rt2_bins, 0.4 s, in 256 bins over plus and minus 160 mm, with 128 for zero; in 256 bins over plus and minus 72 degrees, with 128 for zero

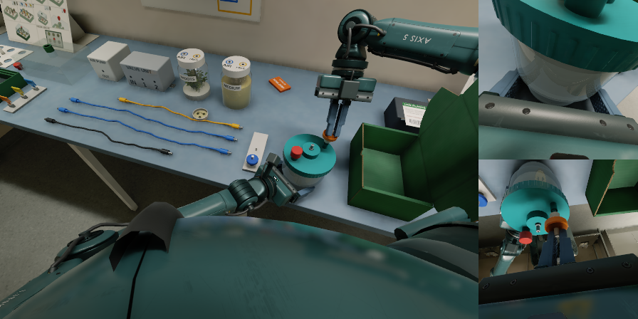R 377 -347 1037, -47 23 -85, -45 -89 1, 6. L 373 -289 871, 23 -90 -37, -97 -25 1, 97. Base. Head -18 54. Camera 98 -22 1415, 57 -18 -80, -31 -95 0

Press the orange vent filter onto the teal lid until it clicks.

0 128 128 122 128 128 128 255 128 128 128 128 128 128 53 128 128 128 128 128
